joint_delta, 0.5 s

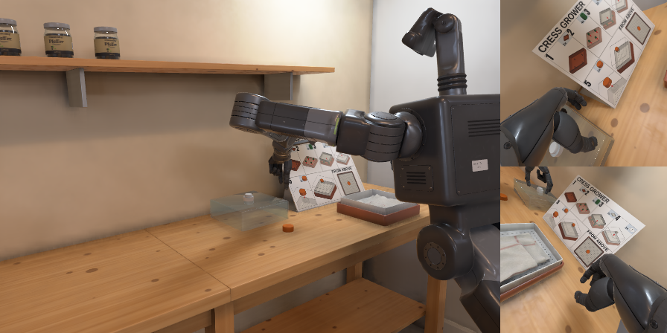R joints 80 67 -71 85 110 -55 -29, 558 -337 832, -2 18 -98, 76 64 10, 8, tips 15 30 124, 15 63 125, 6 44 74, -10 40 66, -21 39 60. L joints 114 46 -117 100 70 -41 47, 594 181 830, 2 -3 -100, -94 33 -3, 65, tips 15 -7 124, 24 -86 125, 6 -87 125, -10 -40 66, -22 -39 60. Torso joints 182. Base. Camera -650 854 1156, 90 -39 -18, -40 -92 -2

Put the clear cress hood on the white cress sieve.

R499500500499500500499501i499500500m500500500r500500500l500500500 L505534487367567459455499t500500500i500500500m500500500r500500500l500500500 B500500500
